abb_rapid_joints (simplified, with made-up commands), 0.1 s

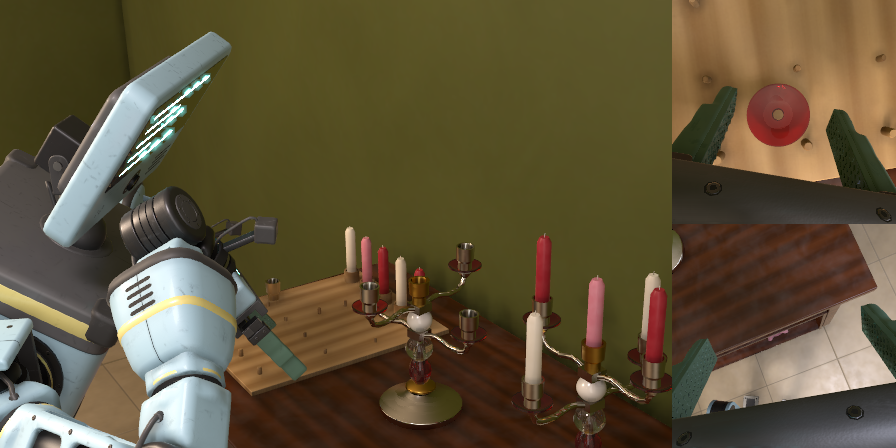R joints 123 45 -42 136 -87 111 -114, 401 -179 355, 54 20 -82, 34 -94 0, 110. L joints 121 133 -106 137 -110 55 19, 256 532 62, 42 8 -90, 18 -98 0, 69. Torso joints 350. Base. Camera 493 -1256 928, -2 93 -37, 100 0 -4
T_ROB_R: MoveAbsJ [123.0,45.1,-42.3,135.7,-87.2,110.7,-114.1], v10, fine, tool0;
T_ROB_R: g_MoveTo 110.0;
T_ROB_L: MoveAbsJ [121.0,133.3,-105.9,137.5,-110.2,55.0,18.9], v10, fine, tool0;
T_ROB_L: g_MoveTo 68.9;
Set_torso [349.8];
Set_base [0.0,0.0,0.0];

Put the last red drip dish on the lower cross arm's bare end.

T_ROB_R: MoveAbsJ [122.8,45.2,-42.3,135.8,-87.2,110.7,-114.1], v10, fine, tool0;
T_ROB_L: MoveAbsJ [122.5,132.5,-111.3,136.6,-115.0,53.0,20.3], v300, fine, tool0;
Set_base [-0.1,-0.1,0.0];
